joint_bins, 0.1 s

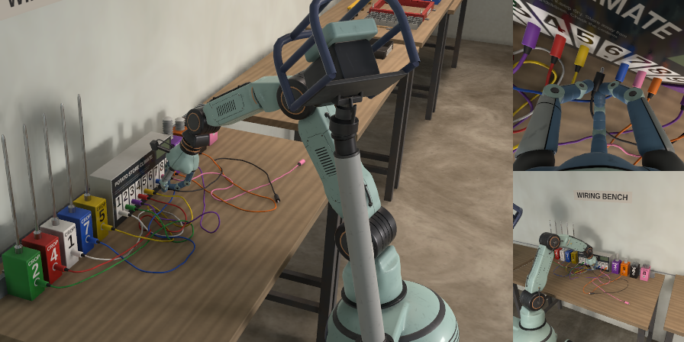R joints 14 12 98 16 32 73, 577 -107 48, 45 0 -89, -12 -99 -6, 5, tips 0 -17 145, 6 5 145, -4 5 142. Torso joints 80. Base. Camera -301 1491 1005, 32 -84 -45, -93 -37 3

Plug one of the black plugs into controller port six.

128 130 125 128 130 128 20 128 128 128 128 128 128 128 128 128 128 128 128 128
